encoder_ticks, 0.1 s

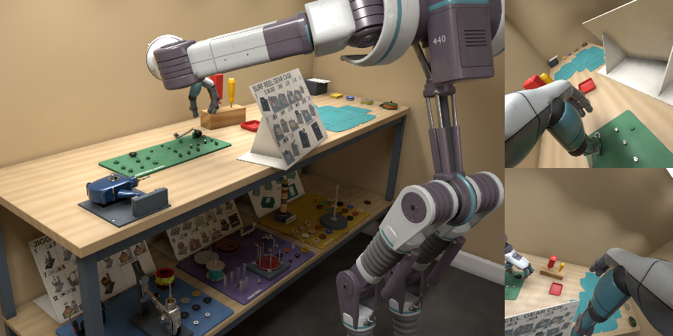R joints 119 21 -62 112 70 -114 81, 597 67 566, 0 0 -100, 100 0 0, 119, tips 21 -14 152, 30 130 154, 6 130 155. L joints 77 59 -61 81 108 -68 -59, 724 377 118, -7 -4 -100, -33 94 -1, 59, tips 22 -18 153, 33 -98 155, 9 -97 155. Torso joints 500. Base. Camera -923 989 584, 83 -42 -37, -44 -90 3
3400,2284,1338,3324,2842,750,2966,119,21,-14,152,30,130,154,6,130,155,2924,2717,1350,2964,3276,1270,1378,59,22,-18,153,33,-98,155,9,-97,155,500,0,0,2048

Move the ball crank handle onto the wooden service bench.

3401,2284,1338,3324,2842,750,2965,119,21,-14,152,30,130,154,6,130,155,2906,2743,1353,3005,3247,1340,1469,60,22,-17,154,33,-97,155,9,-98,155,500,0,0,2048
